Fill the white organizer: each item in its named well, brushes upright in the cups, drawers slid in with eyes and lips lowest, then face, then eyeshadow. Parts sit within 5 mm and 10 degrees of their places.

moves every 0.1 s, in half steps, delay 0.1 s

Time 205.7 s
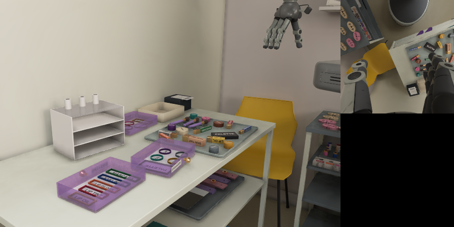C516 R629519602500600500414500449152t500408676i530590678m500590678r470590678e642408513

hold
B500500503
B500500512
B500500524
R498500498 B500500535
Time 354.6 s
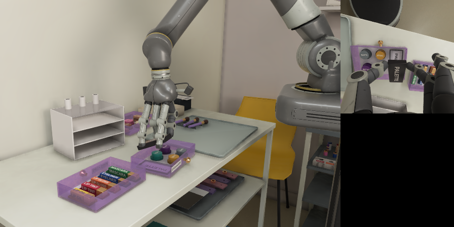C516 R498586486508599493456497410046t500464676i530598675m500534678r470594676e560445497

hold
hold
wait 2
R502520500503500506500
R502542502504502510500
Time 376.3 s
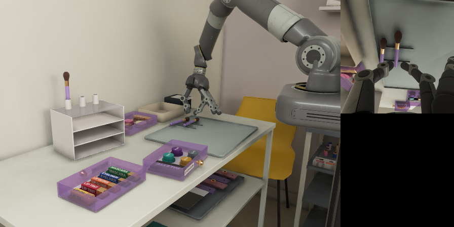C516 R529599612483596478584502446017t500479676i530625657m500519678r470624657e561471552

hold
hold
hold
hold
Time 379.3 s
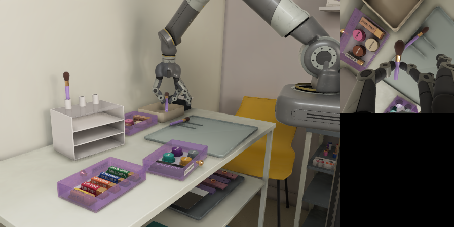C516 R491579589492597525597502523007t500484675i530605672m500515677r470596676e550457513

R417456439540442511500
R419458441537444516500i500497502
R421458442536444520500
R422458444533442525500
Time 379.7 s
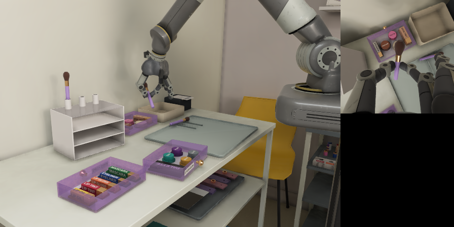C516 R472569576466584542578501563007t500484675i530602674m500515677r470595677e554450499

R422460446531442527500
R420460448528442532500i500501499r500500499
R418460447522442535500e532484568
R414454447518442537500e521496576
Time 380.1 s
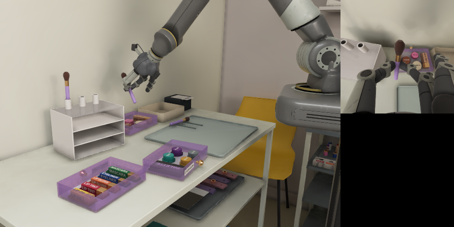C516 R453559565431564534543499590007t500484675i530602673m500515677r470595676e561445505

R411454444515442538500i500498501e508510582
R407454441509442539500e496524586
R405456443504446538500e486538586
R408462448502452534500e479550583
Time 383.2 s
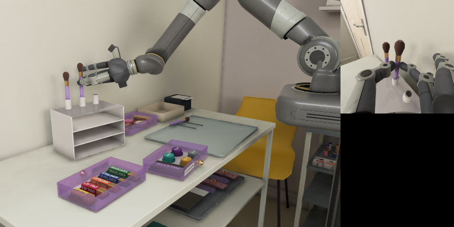C516 R420554543404526487485497599007t500484675i530600675m500515677r470595676e552464533

hold
hold
hold
R500502500
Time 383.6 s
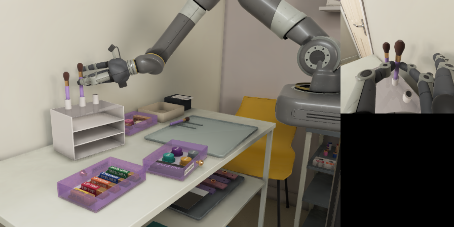C516 R420554543404526487485497599007t500484675i530600675m500515677r470595676e552464533

R500514500
R500524500
R500528500
R500526500t500509497i500499500m500485494
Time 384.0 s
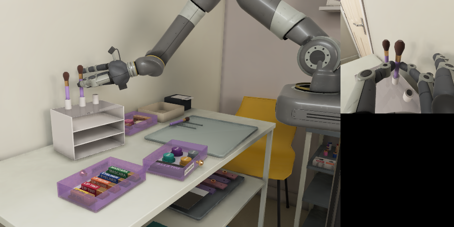C516 R420557543404527487485497599007t500484675i530600675m500515677r470595676e550467534

R500516500t500503499m500495498
Rt500499500i500501500m500501500
R502502502t500498500i500501500m500502500
Rt500497500m500503500
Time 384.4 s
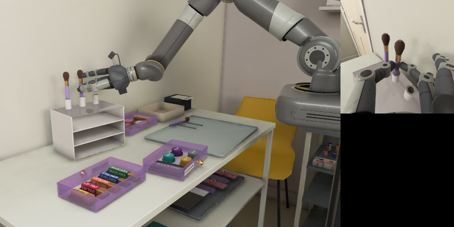C516 R420560543404526487485497599010t500483676i530600674m500516678r470595676e550468535

R500500500t500496500m500503500
Rt500492500i500512493m500507500r500514493
Ri500514491r500517491
Ri500512492r500520488
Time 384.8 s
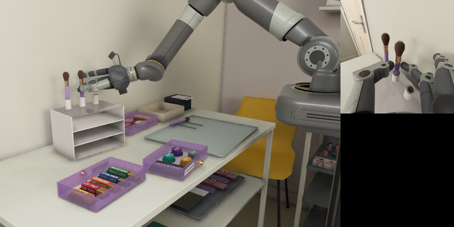C516 R420560543404526487485497599020t500477676i530606671m500521678r470602673e550468535

Rt500497500i500509493r500517488
Ri500511492r500513490
Ri500510492
Ri500507494
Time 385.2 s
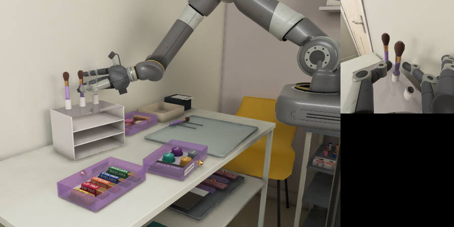C516 R420560543404526487485497599027t500474676i530619662m500524678r470622659e550468535

Rr500502498
Ri500501499
Ri500503497
hold
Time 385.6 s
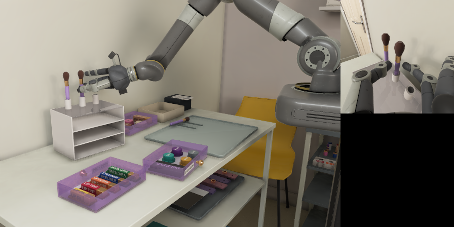C516 R420560543404526487485497599027t500473676i530622659m500524678r470624657e550468535

R504500499
R516490501e507486495
R529478505e519472493
R542468507i500504496
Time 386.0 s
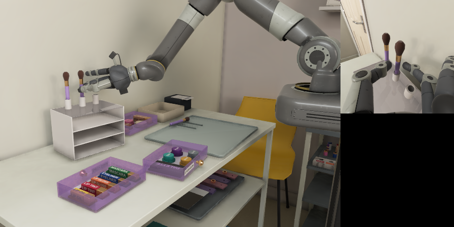C516 R422559544404526487485497599027t500473676i530622659m500524678r470624657e552465534

R550468510500502498500t500505500i500503497m500495500
R550488522499512492500t500503499i500502498m500496499r500499501
R550512534500522486500t500507498i500499500m500490497r500495504
R561528547500536476500t500501500i500503497m500498500r500500501
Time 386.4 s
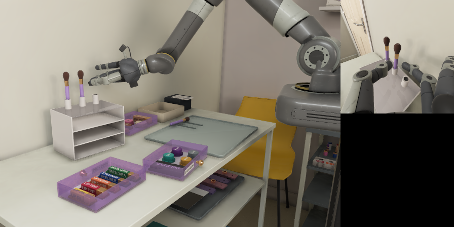C516 R433555547405530493492498600021t500476675i530621660m500521677r470624657e558457531

R572532557497550468500t500505499i500502498m500492498r500497503
R577530558492558465500t500500501i500506494m500503502r500503498e511456419
R572532557490558465500t500503500i500504496m500496499r500499500e499468411
R559528549487552470500t500499501i500505496m500504502r500502498e492482418
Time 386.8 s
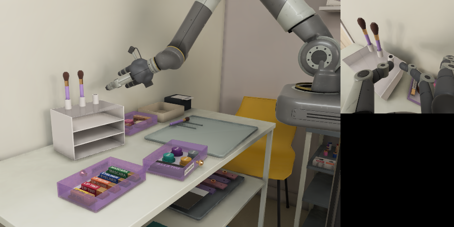C516 R451563562420554528533500595014t500479675i530619662m500517677r470623658e561448517

R547522541486546474500m500503501e486492427
R545518539486544474500e477502423
R545520539484546474500i500504496
R543522539480548477500
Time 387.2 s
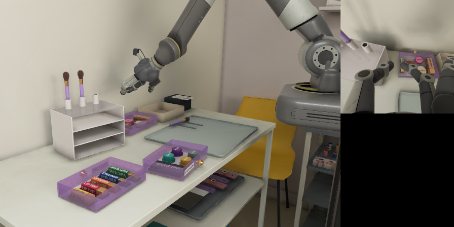C516 R463569571444571543562502578017t500479676i530622659m500519678r470625657e557448502

R546522543476552478500i500503497
R553522550472558478500i500505496
R556524554468560481500e447554476
R556526556467560483500i500503497e454550516
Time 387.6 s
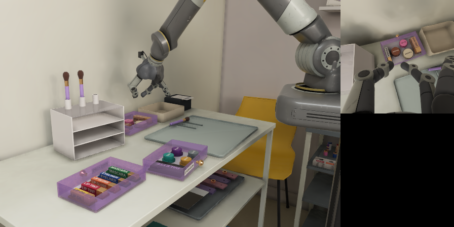C516 R473573579470585543586505550017t500479676i530623658m500519678r470625657e546457491

R559528559465560488500
R561528561464560492500
R565530560461560498500
R567532562462560502500
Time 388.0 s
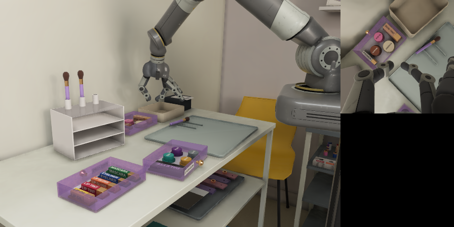C516 R489581593494597523600506499017t500479676i530625657m500519678r470625657e540466504

R572534565463558506500
R574536567464558512500
R578540568466556516500
R580544568470552517500
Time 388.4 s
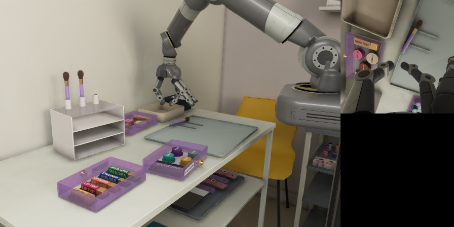C516 R505589606491600499589507454017t500479676i530625657m500519678r470625657e542472527

R566542554478542516500
R545536537486528513500
R523524518493514507500
R512512508498506502500
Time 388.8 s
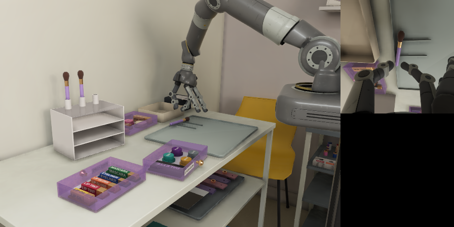C516 R515596615481598490575508435017t500479676i530625657m500519678r470625657e547476540

R504504501
hold
R500500502500500500500
hold
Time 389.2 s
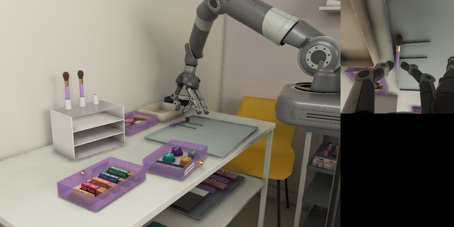C516 R516597615480598490574508433017t500479676i530625657m500519678r470625657e547476541

hold
hold
hold
R498518500
R498538502
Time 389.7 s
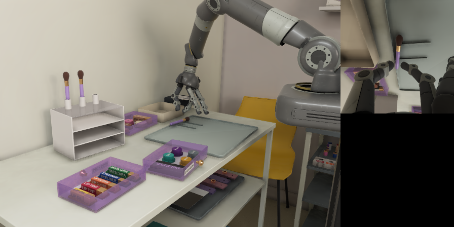C516 R516600615481598490574508433017t500479676i530625657m500519678r470625657e547477541

R498550502
R498548502
R498540500
R498528500t500504500m500496500
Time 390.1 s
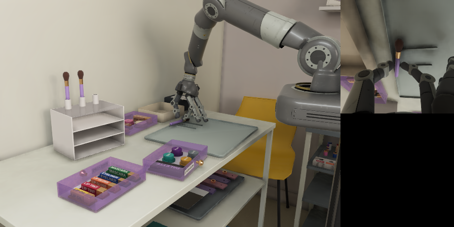C516 R515610616481598490574508433017t500479676i530625657m500519678r470625657e545484544

R500514500m500495500
R502506500t500505500m500495500
Rt500504500m500495500
Rt500501500i500499501m500497499
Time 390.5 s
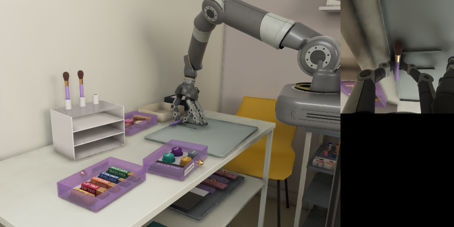C516 R515611616480598490574508433009t500482676i530625657m500515679r470625657e545485545

Rt500506497i500495504m500489495r500496504
Rt500511495i500493506m500482492r500493506
R500498500t500513494i500493506m500481491r500493506
R498476498i500492506r500492506
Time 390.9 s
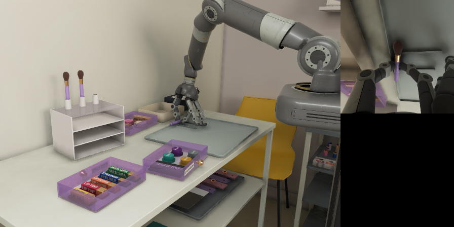C516 R515610616480598490574508433007t500483675i530618662m500513677r470618662e545485545

R495454497502496498500i500492506r500492506
R479442485509486492500i500492506r500492506
R458440468514474487500i500492505r500492505
R436436454524462484500i500492505r500492505
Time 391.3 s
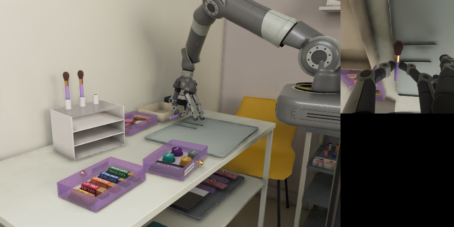C516 R509598611488599495583508445007t500483675i530608669m500513677r470608669e543478536

R426436444530454483500i500492505r500492505
R423438440534450484500i500492505r500492504
R423444442538448485500
R428450443539448489500
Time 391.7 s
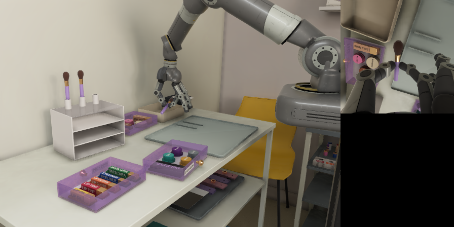C516 R493585600496598519598507483007t500483675i530600675m500513677r470599674e538471513

R432454443539448493500m500482492r500495502
R436454446540448497500
R437456450541446503500
R439458451540448508500
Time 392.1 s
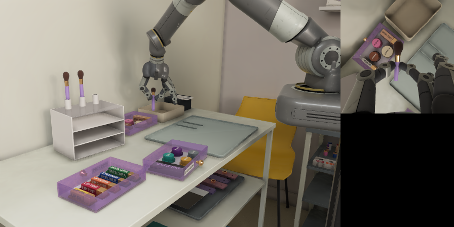C516 R480576590486590541598506520006t500483675i530599675m500513677r470596676e540464492

R441458451538448510500
R441458451537448514500
R441460453536448518500
R442460455532448523500
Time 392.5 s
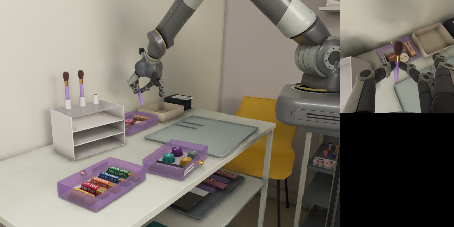C516 R464565578455571554578503562006t500483675i530599675m500513677r470595676e548455486

R440458455531448525500e548452571
R438454456527446530500e540466582
R433452450524446533500e528482582
R428450447520446535500
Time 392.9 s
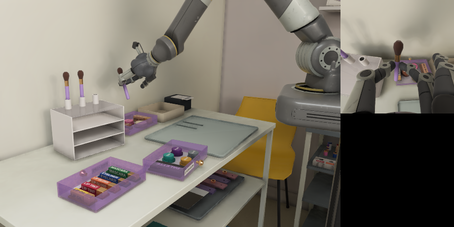C516 R449555567422547542547500588006t500483675i530599675m500513677r470595676e557448500

R424450448516448536500
R427458449512452533500
R432466455509460529500
R450488468504472522500
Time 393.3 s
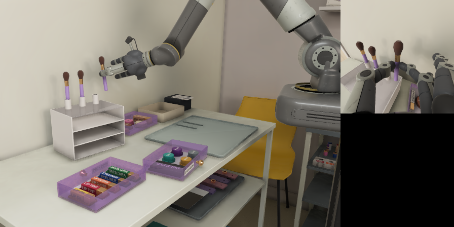C516 R435546557406527519519498598006t500483675i530599675m500513677r470595676e555451512

R471508485500484512500e473530521
R485512496499492506500
R494508499
R498502502500500502500
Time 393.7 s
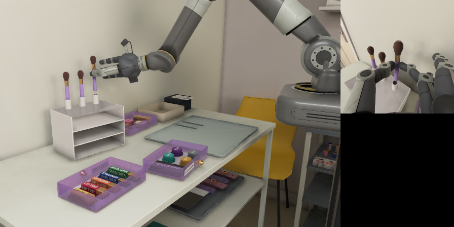C516 R430547554403521512512499599006t500483675i530599675m500513677r470595676e551456515

hold
hold
R500500500
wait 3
R504508497498500500500
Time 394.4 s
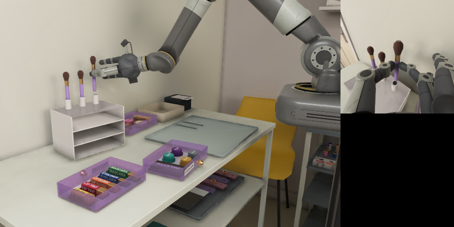C516 R430547554403521512512499599006t500483675i530599675m500513677r470595676e551456515

R505518495
R504520497
R502516500
R500514500
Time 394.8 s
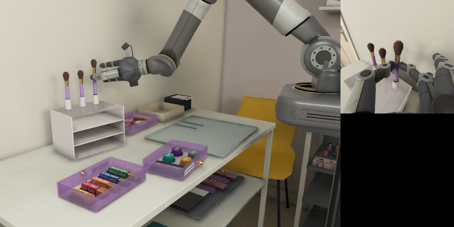C516 R431551554403521512512500599006t500483675i530599675m500513677r470595676e550458516

R500514500
hold
R500502500
hold
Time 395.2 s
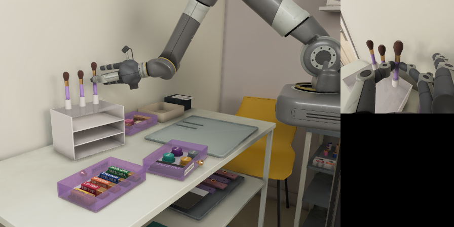C516 R431553554403521512512500599006t500483675i530599675m500513677r470595676e549459517

hold
hold
R500512500
R500524500
R500530500
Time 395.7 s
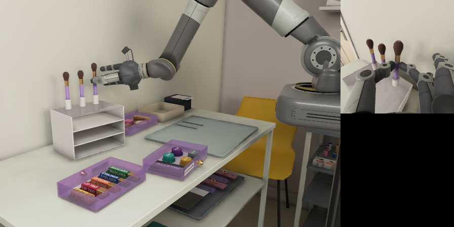C516 R431556554403521512512500599006t500483675i530599675m500513677r470595676e547461517

R502526500t500510496m500487495
R502516500t500503499m500495499
R500506500t500499500m500501500
Rt500498500m500502500
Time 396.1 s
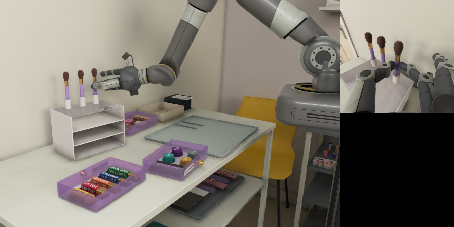C516 R431559554403521512512500599009t500482675i530599675m500515678r470595676e546463518

Rt500497500m500503499
Rt500496500m500504500
Rt500492500i500512492m500508500r500514493
Ri500515491r500520489
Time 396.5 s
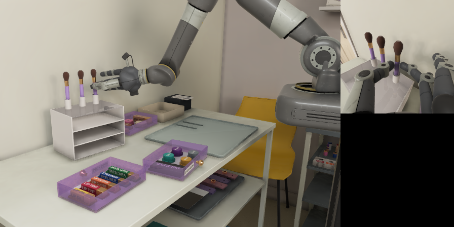C516 R431559554403521512512500599018t500478676i530601674m500519678r470598675e546463518

Ri500516490r500522486
Ri500515489r500515489
Ri500509493r500511492
Rr500507495
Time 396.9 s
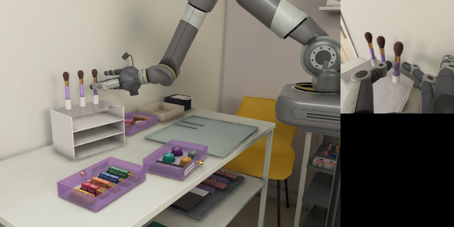C516 R431559554403521512512500599027t500473676i530620661m500524678r470620661e546463518

Ri500504496
Ri500503497
hold
Rr500502498
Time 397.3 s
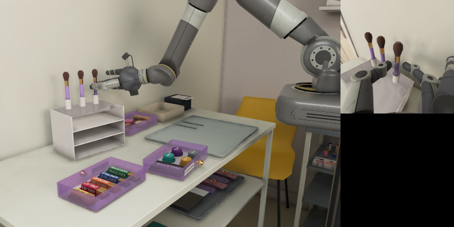C516 R431559554403521512512500599027t500473676i530624657m500524678r470623659e546463518

Rr500502498
hold
hold
Rr500503497
